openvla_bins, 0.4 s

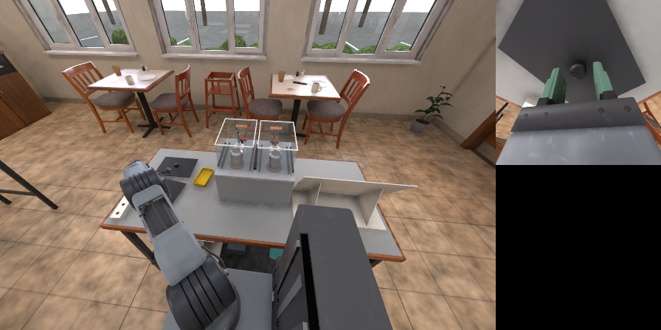R -460 135 937, 15 62 77, 69 49 -53, 46. Base. Head -83 43. Camera 1529, 0 -73 -68

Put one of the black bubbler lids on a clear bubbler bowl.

128 138 138 128 128 128 125 128 128 128 128 128
